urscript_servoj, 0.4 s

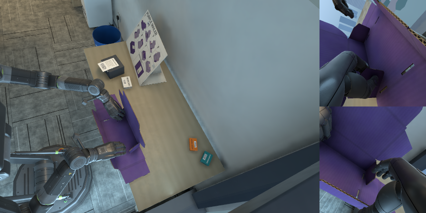R joints 10 17 -27 118 -3 -67 27, 464 -114 863, 31 5 -95, 94 14 31, 85, tips 15 -3 124, 21 97 125, 4 97 125, -13 97 122, -28 98 106. L joints 30 23 -32 86 55 -57 -64, 534 101 809, 43 0 -90, -18 98 -9, 0, tips 20 -52 118, 16 -61 125, 4 -57 124, -12 -51 120, -25 -54 108. Torso joints 325. Base. Camera 460 -434 1862, 27 44 -86, 94 -30 14
servoj([0.1758, 0.2973, -0.4776, 2.0630, -0.0450, -1.1728, 0.4644]) # right
rq_move(30) # right
set_thumb([0.015, -0.003, 0.124]) # right
set_index([0.021, 0.097, 0.125]) # right
set_middle([0.004, 0.097, 0.125]) # right
set_ring([-0.013, 0.097, 0.122]) # right
set_little([-0.028, 0.098, 0.106]) # right
servoj([0.5192, 0.3961, -0.5584, 1.5077, 0.9647, -0.9923, -1.1118]) # left
rq_move(255) # left
set_thumb([0.020, -0.052, 0.118]) # left
set_index([0.016, -0.061, 0.125]) # left
set_middle([0.004, -0.057, 0.124]) # left
set_ring([-0.012, -0.051, 0.120]) # left
set_little([-0.025, -0.054, 0.108]) # left
set_torso([0.325])
set_base([0.000, 0.000, 0.0000])

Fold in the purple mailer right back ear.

servoj([0.2810, 0.2660, -0.4760, 1.9576, 0.0310, -1.2359, 0.4290]) # right
rq_move(0) # right
set_thumb([0.015, -0.010, 0.124]) # right
set_index([0.021, 0.103, 0.125]) # right
set_middle([0.004, 0.103, 0.125]) # right
set_ring([-0.013, 0.104, 0.122]) # right
set_little([-0.028, 0.101, 0.104]) # right
servoj([0.5131, 0.3879, -0.5683, 1.4728, 0.9630, -0.9848, -1.1267]) # left
rq_move(254) # left
set_thumb([0.019, -0.071, 0.107]) # left
set_index([0.019, -0.038, 0.116]) # left
set_middle([0.005, -0.048, 0.120]) # left
set_ring([-0.012, -0.050, 0.119]) # left
set_little([-0.027, -0.054, 0.109]) # left
set_base([0.000, 0.000, -0.0003])
